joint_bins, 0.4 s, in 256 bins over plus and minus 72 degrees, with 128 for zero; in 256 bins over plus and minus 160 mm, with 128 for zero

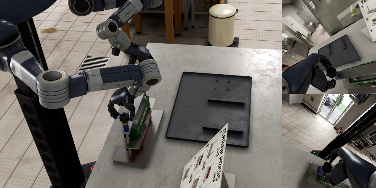R joints 13 90 -100 61 119 -110 -137, 447 -95 243, 0 0 -100, -99 -12 0, 44, tips 16 17 124, 24 76 125, 6 76 125, -10 40 66, -21 39 59. L joints 38 84 -100 130 48 -107 122, 377 163 242, 1 0 -100, -84 -54 -1, 44, tips 15 -17 124, 24 -76 125, 6 -76 126, -10 -40 66, -21 -39 59. Torso joints 773. Base. Camera 1066 -862 1151, -44 63 -64, 86 50 -10

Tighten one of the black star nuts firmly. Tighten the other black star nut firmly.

128 128 128 128 128 128 128 117 128 128 128 128 128 128 128 128 128 128 128 128 128 128 128 128 128 128 128 128 128 128 116 128 128 128 128 128 128 128 128 128 128 128 128 128 128 128 128 128 128 128
